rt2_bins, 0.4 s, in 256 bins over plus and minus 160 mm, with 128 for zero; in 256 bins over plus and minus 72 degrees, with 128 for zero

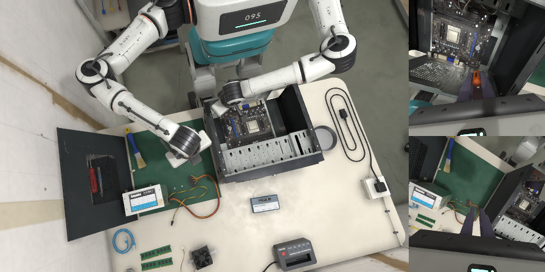R 484 -281 983, 0 0 -100, -34 94 0, 16. L 298 -105 850, -16 0 -99, 43 -90 -7, 20. Base. Camera 609 -260 1802, -22 5 -97, 25 97 -1

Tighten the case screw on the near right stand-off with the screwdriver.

0 128 128 128 128 128 128 224 128 131 128 128 127 127 255 128 128 128
